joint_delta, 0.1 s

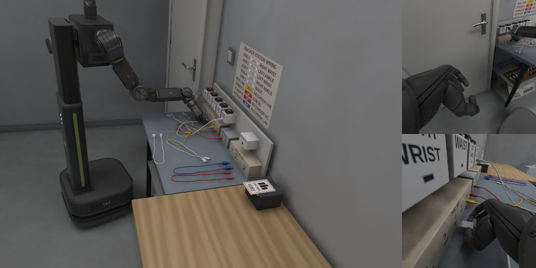R joints 23 7 6 64 -45 -70 124, 573 -427 19, 54 -23 -81, -34 -94 3, 4, tips 11 28 91, 15 51 94, 6 38 51, -9 37 47, -19 36 42. L joints -49 39 44 131 93 -69 -8, 272 317 180, -14 -51 -85, -97 26 0, 15, tips 14 -20 90, 14 -58 91, 6 -37 62, -8 -34 56, -18 -33 50. Torso joints 780. Base. Camera -401 -1718 843, 52 70 -49, 83 -54 10

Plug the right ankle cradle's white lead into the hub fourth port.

R497499500504500499500496t505515493i503483489m500500500r500500499l500500501 Lt500500500i500499501m500500499r500500500l500500500 B500500500
